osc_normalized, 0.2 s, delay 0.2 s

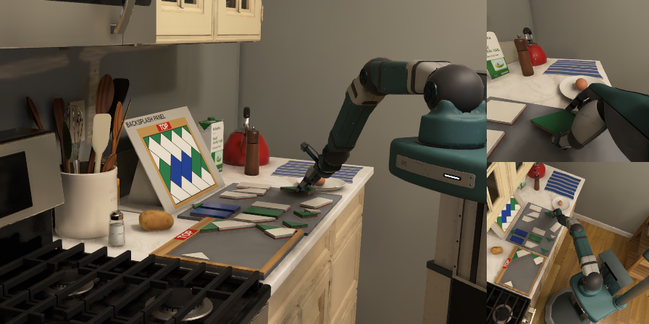R -105 -765 31, 37 -54 -76, -83 -56 0, 31, tips 15 14 124, 15 77 126, 6 43 70. Base. Camera 1090 973 540, -48 -85 -20, -87 48 3

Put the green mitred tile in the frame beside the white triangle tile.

[-0.001, 0.000, 0.005, 0.000, 0.000, 0.000, 0.66, 0.000, 0.000, 0.000, 0.000, 0.000, 0.000, 0.000, 0.000, -0.013, 0.000, 0.000, 0.000]
